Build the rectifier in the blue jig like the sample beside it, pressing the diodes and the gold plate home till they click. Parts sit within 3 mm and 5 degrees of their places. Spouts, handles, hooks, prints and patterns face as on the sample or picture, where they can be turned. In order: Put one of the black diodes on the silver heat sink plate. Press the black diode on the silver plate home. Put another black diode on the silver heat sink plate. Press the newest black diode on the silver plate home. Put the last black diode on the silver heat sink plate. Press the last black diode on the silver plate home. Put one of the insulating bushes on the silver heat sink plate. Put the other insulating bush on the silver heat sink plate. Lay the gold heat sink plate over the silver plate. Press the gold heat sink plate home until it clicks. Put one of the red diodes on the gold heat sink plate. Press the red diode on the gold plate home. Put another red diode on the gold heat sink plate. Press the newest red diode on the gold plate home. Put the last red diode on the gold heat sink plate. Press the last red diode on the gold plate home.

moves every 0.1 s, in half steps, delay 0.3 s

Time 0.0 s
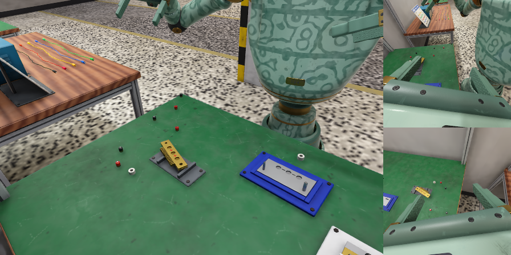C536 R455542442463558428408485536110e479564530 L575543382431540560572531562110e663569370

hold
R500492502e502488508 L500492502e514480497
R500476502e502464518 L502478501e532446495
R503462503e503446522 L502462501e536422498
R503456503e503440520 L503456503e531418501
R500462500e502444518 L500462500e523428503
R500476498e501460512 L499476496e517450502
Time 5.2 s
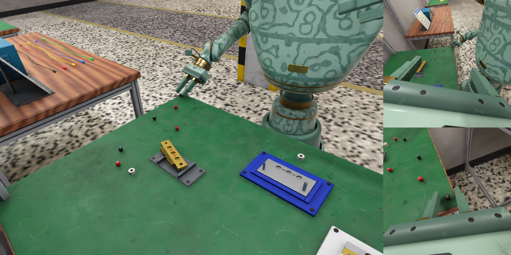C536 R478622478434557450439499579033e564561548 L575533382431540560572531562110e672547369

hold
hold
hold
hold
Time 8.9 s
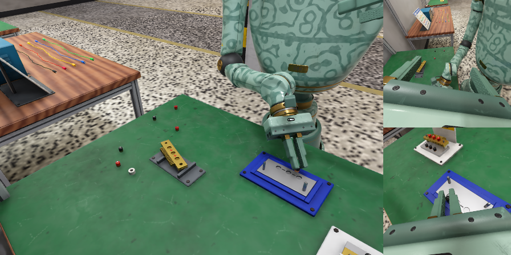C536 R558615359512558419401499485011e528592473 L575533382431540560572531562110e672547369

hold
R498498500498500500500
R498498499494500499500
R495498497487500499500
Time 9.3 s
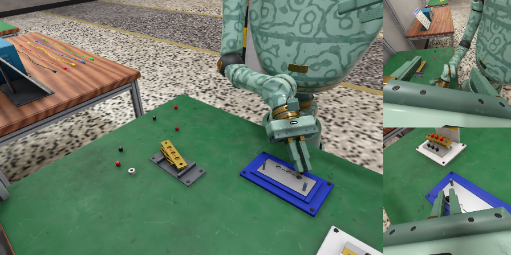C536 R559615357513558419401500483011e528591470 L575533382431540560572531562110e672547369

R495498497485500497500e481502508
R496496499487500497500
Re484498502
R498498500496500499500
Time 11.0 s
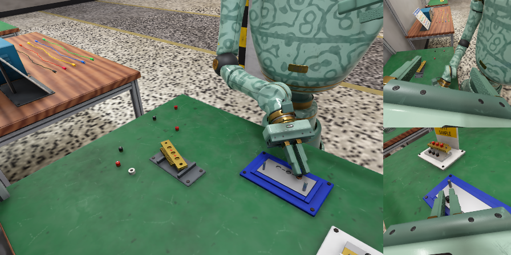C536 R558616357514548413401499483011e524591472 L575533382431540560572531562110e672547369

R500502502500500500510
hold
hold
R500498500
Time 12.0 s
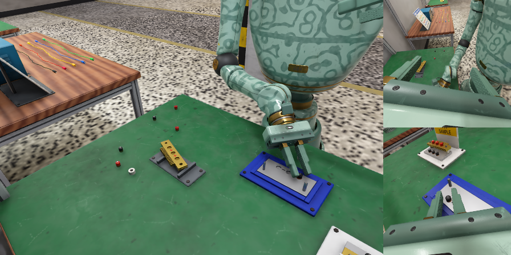C536 R559617357514548413401499483021e524591472 L575533382431540560572531562110e672547369

R499492504
R499498504
R499504504
R501506504
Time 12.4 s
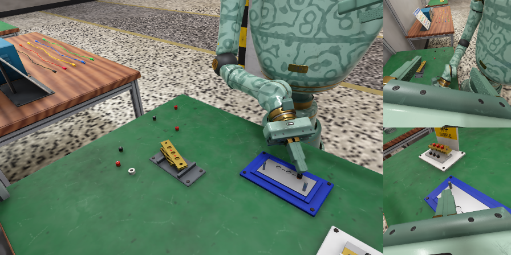C536 R558614357514548413401499483000e523591472 L575533382431540560572531562110e672547369

R500508502
R500510500
R500512500
R500518502
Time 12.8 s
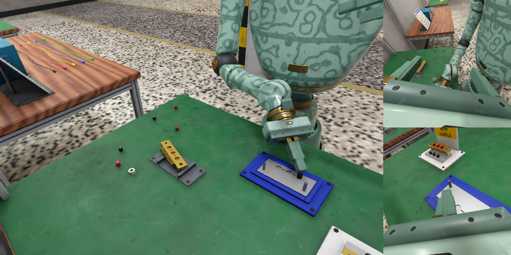C536 R558615358514548413401499483000e523591473 L575533382431540560572531562110e672547369

R500524502
R499528502
R497530503
hold
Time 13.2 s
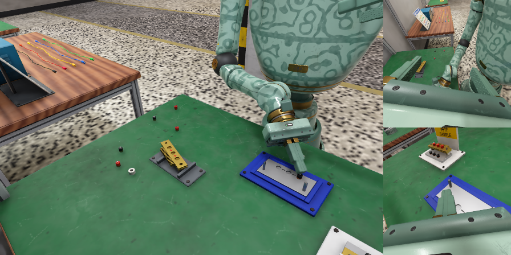C536 R559616357515546413401499483000e523591473 L575533382431540560572531562110e672547369

hold
R497534505
R497536505
R495538505
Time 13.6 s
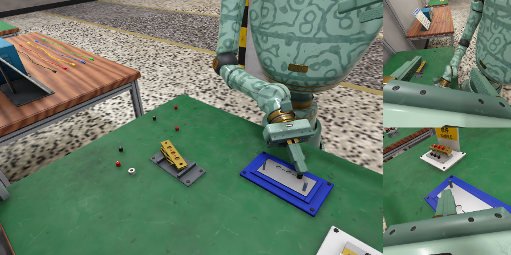C536 R559616357515544412401500483000e524591473 L575533382431540560572531562110e672547369

hold
R495536505
hold
hold
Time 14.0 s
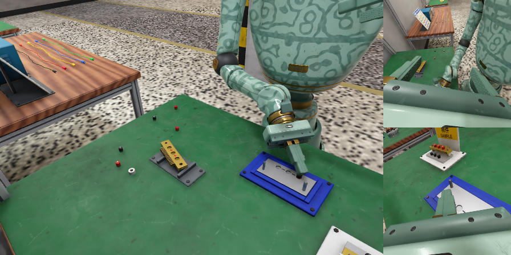C536 R559616357515544411401499483000e524592473 L575533382431540560572531562110e672547369

R495528505
R493518506
R491500506
R486478510
R464458515504504501500e478498509
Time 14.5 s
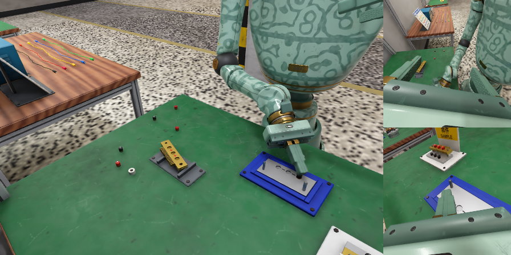C536 R559616357515544411401499483000e524592473 L575533382431540560572531562110e672547369

R445452519502506500533e469496518
R420468525502512500500e464496529
R400484528502520500500e464498539
R390494532502524500500e471498544
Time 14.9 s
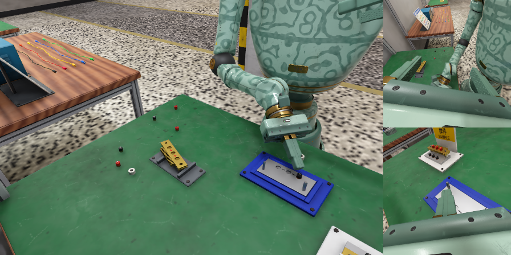C536 R555612359514547413401499484000e520591474 L575533382431540560572531562110e672547369

R387496535502526500500e476498545
R387498535502528500500e477496542
R387500533502528500500e478494538
R387500533502528501500e479494534
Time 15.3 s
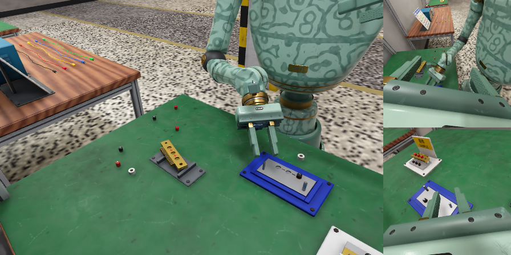C536 R535607365503549413400500497033e513591482 L575533382431540560572531562110e672547369

R387500535502528501500e481494531
R387502535502528500500e482492529
R387500533502528500500e481490523
R387500535502526500500e482490519
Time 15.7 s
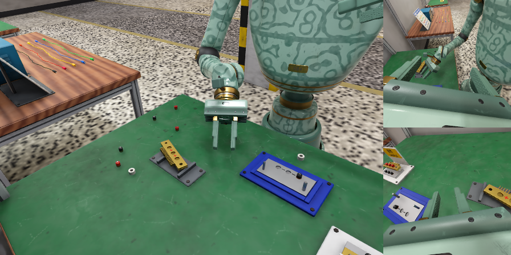C536 R510607372485550415402500517033e507589491 L575533382431540560572531562110e672547369

R387500535502528500500
R387502535504528501500
R387504535504528501500
R389506534502528500500e484492504
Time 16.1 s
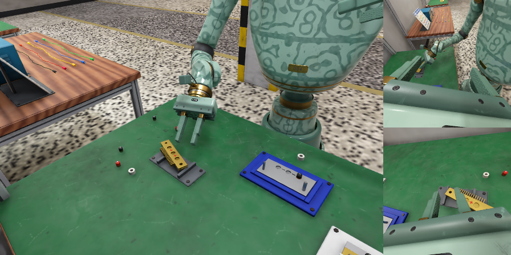C536 R485607380469551420407501537033e503587496 L575533382431540560572531562110e672547369

R393510533502526500500e489494498
R403516531502524500500e490496494
R418522526502522500500
R437530521502518501500
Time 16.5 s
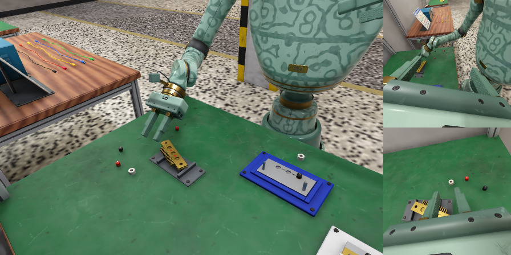C536 R457608389452553431418500557033e497584498 L575533382431540560572531562110e672547369

R456530514500514502500
R472522511500510500500
R483512506
R495506503500502500500
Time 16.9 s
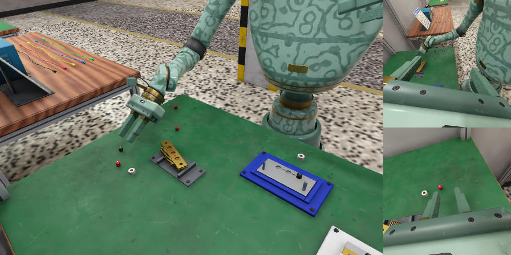C536 R442613393443554439427500568033e496584496 L575533382431540560572531562110e672547369

hold
hold
R500498500
R500500500
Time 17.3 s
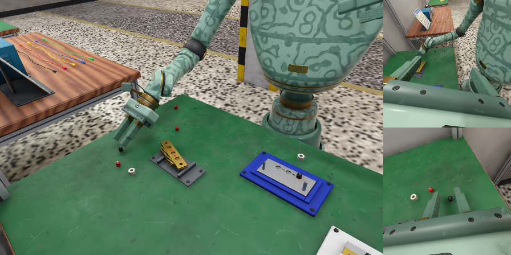C536 R437616395440554441430500571033e496584495 L575533382431540560572531562110e672547369

R498504500
R496510499
R496514499
R496518499500500502500
R498516499
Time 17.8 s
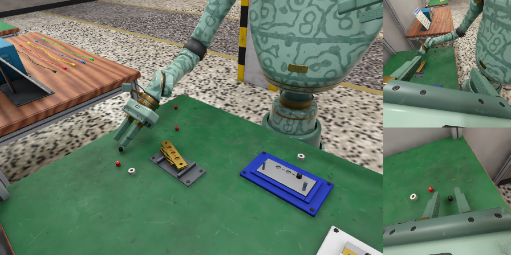C536 R437617395440554441430500571033e496584495 L575533382431540560572531562110e672547369

R498514500
hold
R500504502
hold
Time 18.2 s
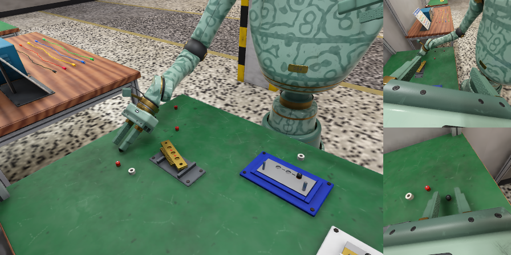C536 R436620394440554441430499571033e496584494 L575533382431540560572531562110e672547369

R500500500500500500467
R500498500
hold
hold
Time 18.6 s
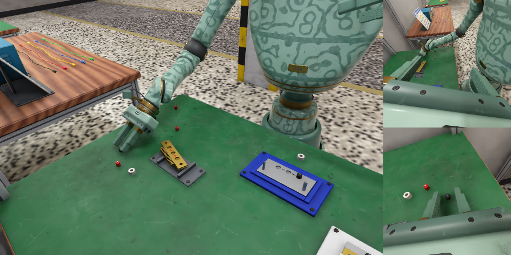C536 R436622395440554441430499571033e497584494 L575533382431540560572531562110e672547369

hold
hold
R500492500
R500482500
R502468500
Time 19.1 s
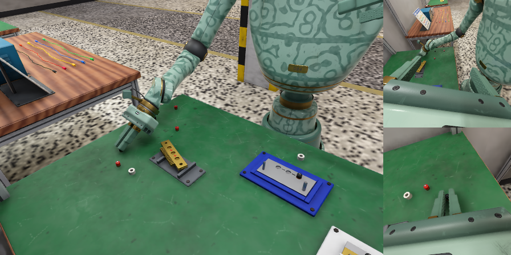C536 R436622394440554441430499571009e497584494 L575533382431540560572531562110e672547369

R508454498e501498504
R523442495500498500500e505502503
R543436490500496500500
R570446482500490500500
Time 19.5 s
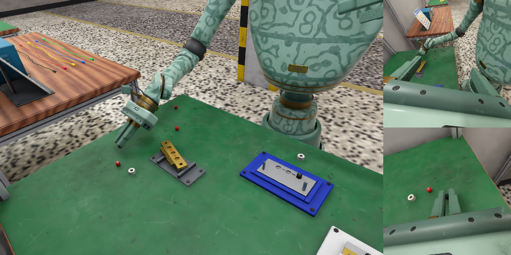C536 R436616394440554441430499571009e496584494 L575533382431540560572531562110e672547369

R593458474500482500500
R606474471500476500500e521510501
R612484468500474500500e522512499
R613492467500472500500e521512495
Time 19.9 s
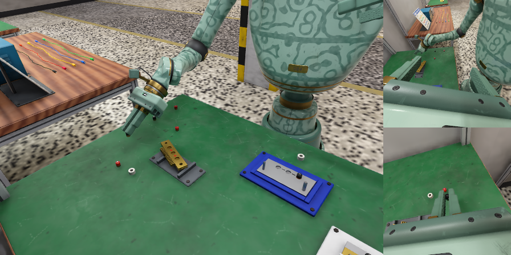C536 R451603390444554437425499566009e498585495 L575533382431540560572531562110e672547369

R614498469500472500500e521510495
R614500469500472498500e522510491
R614498469500474498500
R614498469500474500500
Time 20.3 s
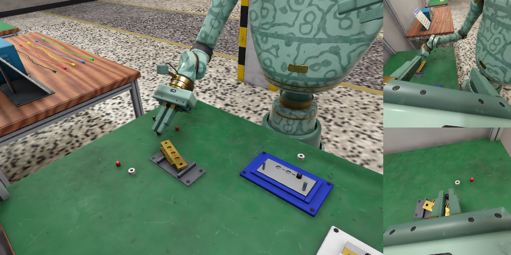C536 R472601384456554428414498552009e502587495 L575533382431540560572531562110e672547369

R614500469500472500500
R612500470500472500500e525508476
R612500470500472498500e530508472
R614504469500474498500
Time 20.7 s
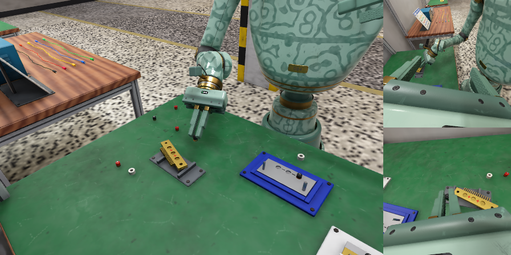C536 R498601377471554421406498534009e507589491 L575533382431540560572531562110e672547369

R614508471500474500500
R611514472500472500500
R607522473500474498500e524502470
R591532477500476498500e523502474
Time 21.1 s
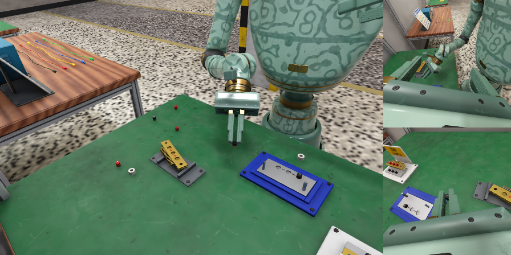C536 R523602370487554417401499514009e513591485 L575533382431540560572531562110e672547369

R575540480500480500500
R558538484500484500500
R541532490500488500500
R528522496500490500500
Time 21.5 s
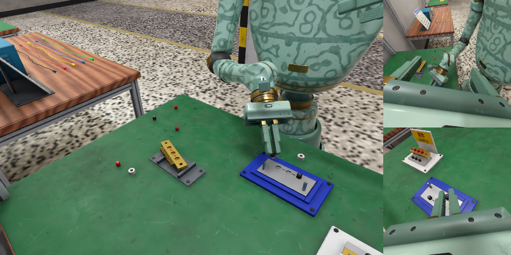C536 R544608364503554416400498495009e518592479 L575533382431540560572531562110e672547369

R516512496
R506506499500498498500
hold
R500500502500500500500
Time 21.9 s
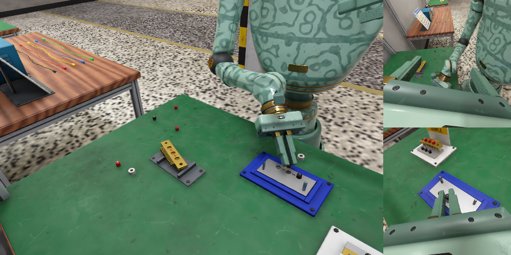C536 R553614362510554417401498487009e520591475 L575533382431540560572531562110e672547369

R500498500
hold
R499502502
R499508502
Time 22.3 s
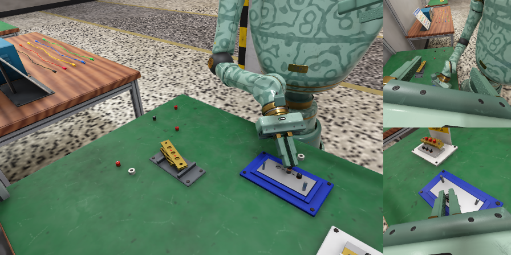C536 R553615362511554417401499486009e520591475 L575533382431540560572531562110e672547369

R500508502
R500508502
R500508502
R500506500
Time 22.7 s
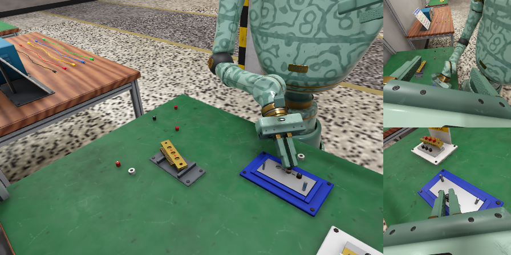C536 R553616362511554417401499486009e520591475 L575533382431540560572531562110e672547369

R500506500
R500508500
R500514502
R500518502
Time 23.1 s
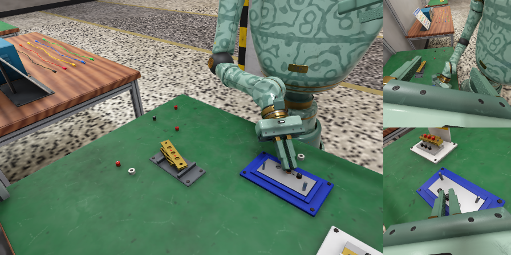C536 R553617362511554417401499487009e520591475 L575533382431540560572531562110e672547369

R500524502
R499526502
R499528502
hold
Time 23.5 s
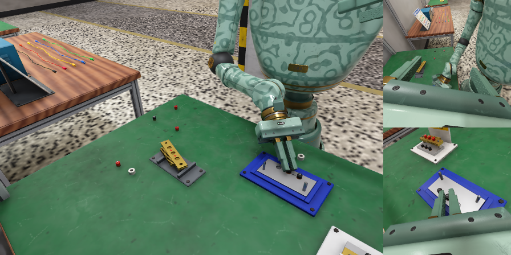C536 R553618362511552415401499487009e520591475 L575533383431540560572531562110e672547370

hold
R499514502
R499504502509500502511
R499502502
hold
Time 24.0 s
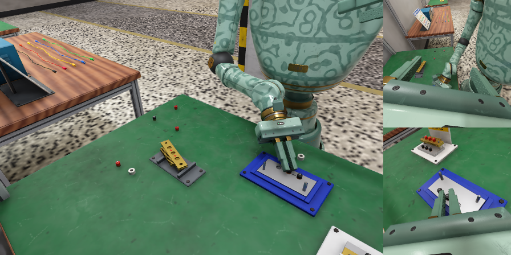C536 R553618362511551415401499486009e520591476 L575533383431540560572531562110e672547370

hold
hold
hold
R500498500
